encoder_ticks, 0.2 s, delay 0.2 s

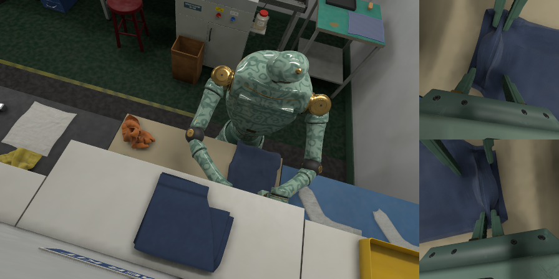R joints 75 13 -62 68 97 -95 -22, 616 -26 40, 10 36 -93, 99 8 14, 11. L joints 62 18 -45 84 87 -109 -3, 598 86 40, 19 -30 -93, -98 -16 -15, 58. Torso joints 253. Base. Camera 892 -179 1198, -46 -3 -89, -26 96 10
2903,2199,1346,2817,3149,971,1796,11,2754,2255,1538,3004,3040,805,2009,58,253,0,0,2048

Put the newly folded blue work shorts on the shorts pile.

2903,2199,1346,2817,3149,971,1796,6,2751,2264,1536,3038,3026,807,2034,79,253,0,0,2048
